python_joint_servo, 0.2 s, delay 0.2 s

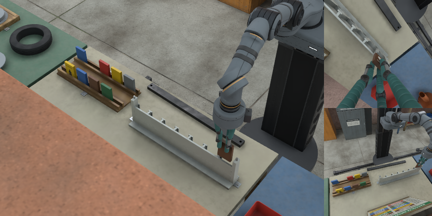R joints 2 -12 58 57 -22 77 -102, 695 79 982, -1 -1 -100, -100 0 1, 19. Torso joints 843. Base. Camera 1605 593 2254, -52 -45 -73, -64 76 -2
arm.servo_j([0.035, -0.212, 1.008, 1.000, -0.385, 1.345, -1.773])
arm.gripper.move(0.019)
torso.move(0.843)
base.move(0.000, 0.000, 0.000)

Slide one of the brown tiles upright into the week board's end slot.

arm.servo_j([0.036, -0.227, 1.004, 1.036, -0.365, 1.296, -1.745])
arm.gripper.move(0.013)
